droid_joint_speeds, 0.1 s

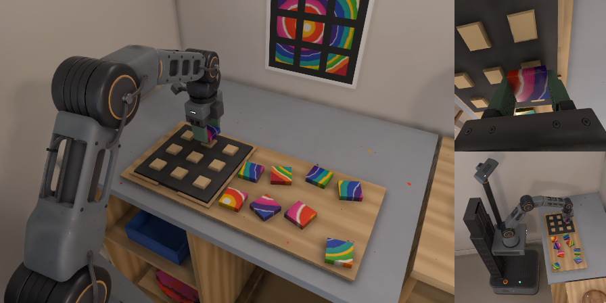R joints -16 33 83 0 65 -82, 558 145 71, 0 0 -100, 99 15 0, 49. Torso joints 361. Base. Camera 24 -393 636, 57 51 -65, 63 -77 -5

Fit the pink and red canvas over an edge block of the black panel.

[-0.01, 0.12, -0.02, 0.00, -0.09, 0.01, 0.56, 0.000, 0.000, 0.000, 0.00]
